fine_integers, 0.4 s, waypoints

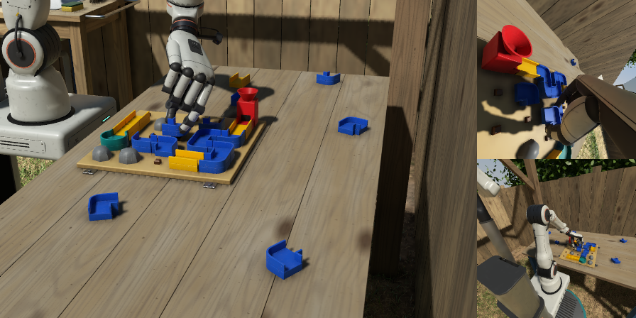R 483 -97 58, -31 -33 -89, 73 -68 0, 29, tips 21 32 176, 21 100 178, 9 64 90, -15 60 80, -31 59 72. Base. Camera 971 -1283 545, -26 87 -42, 96 28 -1
48256,-9693,5807,26500,11469,-6274,2856,2114,3216,17634,2121,10024,17809,889,6381,8974,-1452,6003,7983,-3117,5946,7219,0,0,0

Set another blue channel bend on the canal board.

48207,-9659,4075,26506,11466,-6233,1329,2210,4442,17375,2269,8764,17579,890,6323,9007,-1451,5965,7994,-3040,5910,7249,-11,-25,-1
